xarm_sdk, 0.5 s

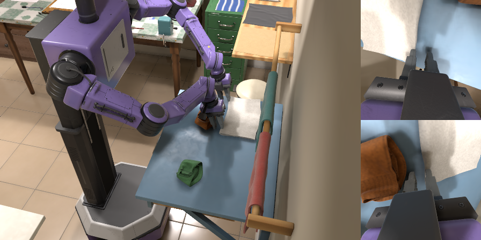R 501 93 806, 29 0 -96, 96 0 29, 22. L 500 276 806, 29 0 -96, -96 -1 -29, 22. Base. Camera 648 -963 1865, -21 69 -70, 97 26 -3
right.set_servo_cartesian([501.3, 92.9, 805.6, 163.1, -0.1, 89.9])
right.set_gripper_position(202)
left.set_servo_cartesian([500.0, 276.0, 805.7, -163.2, 0.1, -89.6])
left.set_gripper_position(202)
base.move(0.0, 0.0, 0.0)

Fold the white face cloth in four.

right.set_servo_cartesian([499.8, 87.5, 854.0, 163.0, -0.1, 89.9])
left.set_servo_cartesian([499.0, 272.7, 850.8, -165.7, -0.1, -80.9])
